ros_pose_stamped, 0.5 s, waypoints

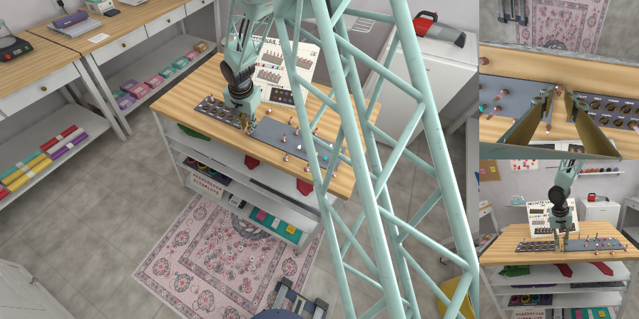R 690 594 53, 24 0 -97, 0 100 0, 30. Camera 43 248 777, 52 31 -80, 51 -86 0
pose: {position: {x: 0.6902, y: 0.5938, z: 0.0532}, orientation: {x: 0.000, y: 0.993, z: -0.001, w: 0.122}}
gripper: {position: 0.0298}

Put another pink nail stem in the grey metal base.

pose: {position: {x: 0.6894, y: 0.5934, z: 0.0424}, orientation: {x: -0.001, y: 0.992, z: 0.000, w: 0.123}}
